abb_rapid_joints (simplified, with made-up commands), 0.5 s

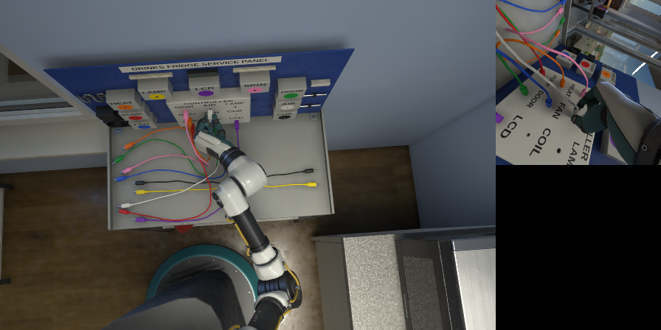R joints 7 25 116 40 -48 -91, 569 -293 220, 90 -29 -33, 29 96 -5, 0, tips 15 37 124, 16 58 125, 7 44 63, -10 41 57, -21 40 52. Torso joints 440. Base. Camera 236 -290 1270, 17 -6 -98, -32 -95 0
MoveAbsJ [7.0,24.8,115.6,40.5,-47.7,-91.4], v10, fine, tool0;
g_MoveTo 0.0;
Set_thumb [14.6,36.9,123.9];
Set_index [16.2,57.7,124.8];
Set_middle [6.8,44.1,63.3];
Set_ring [-9.6,40.7,57.3];
Set_little [-21.4,40.5,51.9];
Set_torso [440.2];
Set_base [0.0,0.0,0.0];

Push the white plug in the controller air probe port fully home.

MoveAbsJ [7.9,26.8,113.2,45.9,-45.6,-95.8], v50, fine, tool0;
Set_thumb [21.6,76.1,101.8];
Set_index [23.7,20.5,101.5];
Set_middle [6.8,45.1,62.3];
Set_ring [-10.2,43.3,55.7];
Set_little [-21.4,41.4,51.0];
Set_base [0.0,0.2,0.0];
